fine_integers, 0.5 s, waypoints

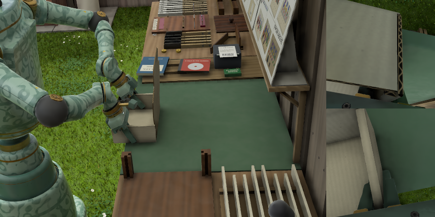R 504 -138 819, 42 0 -91, -1 -100 0, 9. L 518 96 824, 58 0 -82, 2 100 1, 16. Base. Camera 731 -1510 1759, -7 86 -51, 100 4 -7
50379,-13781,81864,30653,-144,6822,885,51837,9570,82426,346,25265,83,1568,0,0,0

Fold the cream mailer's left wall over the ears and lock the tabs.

50249,-13818,81904,30495,-139,7351,678,51990,9212,82629,297,25240,24,1425,-23,13,7
